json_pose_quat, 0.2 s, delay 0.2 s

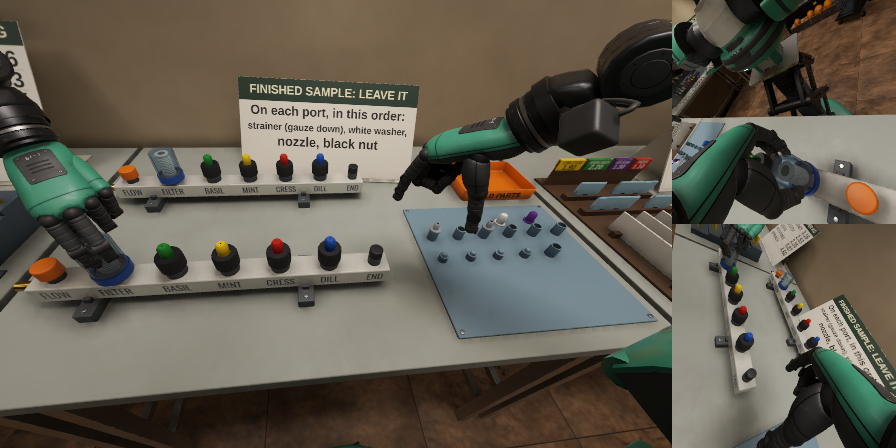R 371 -261 174, 0 0 -100, 82 57 0, 66, tips 15 -10 124, 15 100 125, 6 44 74, -10 40 66, -21 39 59. L 485 204 113, 0 0 -100, 87 50 0, 40, tips 20 -20 124, 23 -75 125, 4 -74 125, -10 -43 56, -22 -42 51. Base. Head -19 36. Camera 150 -29 408, 67 -26 -69, -32 -95 5
{"right": {"position": [0.371, -0.261, 0.174], "rotation": [0.001, -0.463, -0.886, -0.001], "gripper": 0.066, "thumb": [0.015, -0.010, 0.124], "index": [0.015, 0.100, 0.125], "middle": [0.006, 0.044, 0.074], "ring": [-0.010, 0.040, 0.066], "little": [-0.021, 0.039, 0.059]}, "left": {"position": [0.485, 0.204, 0.113], "rotation": [0.002, 0.500, 0.866, -0.001], "gripper": 0.040, "thumb": [0.020, -0.020, 0.124], "index": [0.023, -0.075, 0.125], "middle": [0.004, -0.074, 0.125], "ring": [-0.010, -0.043, 0.056], "little": [-0.022, -0.042, 0.051]}, "base": [0.000, 0.000, 0.000], "head": [-0.330, 0.620]}

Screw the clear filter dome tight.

{"right": {"position": [0.371, -0.260, 0.175], "gripper": 0.038, "thumb": [0.015, 0.012, 0.124], "index": [0.015, 0.080, 0.126], "middle": [0.007, 0.044, 0.074], "little": [-0.021, 0.039, 0.060]}, "left": {"position": [0.484, 0.206, 0.114], "rotation": [0.001, 0.506, 0.862, 0.000], "gripper": 0.045, "thumb": [0.020, -0.017, 0.124], "index": [0.023, -0.079, 0.125], "middle": [0.004, -0.077, 0.125], "ring": [-0.011, -0.043, 0.056]}}
